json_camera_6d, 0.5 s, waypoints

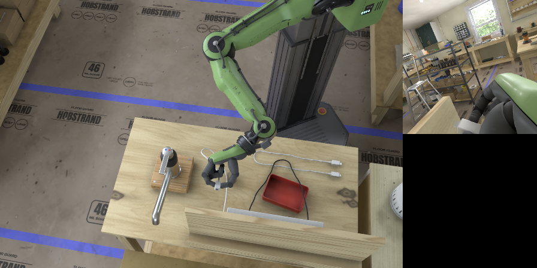R 45 157 1213, -19 98 9, -98 -19 -3, 4, tips 20 33 107, 19 59 108, 6 46 62, -11 43 55. Base. Camera 1393, -4 -48 -88
{"arm": {"position": [0.045, 0.157, 1.213], "rotation": [0.014, 0.092, -0.996, -0.982, -0.188, -0.031], "gripper": 0.004, "thumb": [0.020, 0.033, 0.107], "index": [0.019, 0.059, 0.108], "middle": [0.006, 0.046, 0.062], "ring": [-0.011, 0.043, 0.055]}, "base": [0.000, 0.000, 0.000]}

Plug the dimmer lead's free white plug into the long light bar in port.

{"arm": {"position": [0.048, 0.193, 1.279], "rotation": [0.015, 0.092, -0.996, -0.981, -0.190, -0.032], "gripper": 0.001, "thumb": [0.021, 0.047, 0.099], "index": [0.021, 0.045, 0.099], "middle": [0.006, 0.046, 0.062], "ring": [-0.011, 0.043, 0.055]}, "base": [0.000, 0.000, 0.000]}
